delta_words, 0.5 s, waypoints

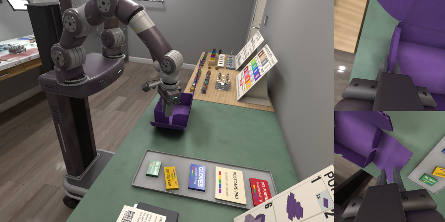R 22 437 733, -2 98 20, 45 18 -87, 20. L 87 551 1044, 44 89 -9, -19 0 -98, 13. Base. Camera 574, 2 51 86, 100 -5 0

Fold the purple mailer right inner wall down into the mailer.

R left 11 down 25 near 60 tipaway 6 cw 32 tipleft 4 L right 1 down 1 tipright 1 close 13 B500500500
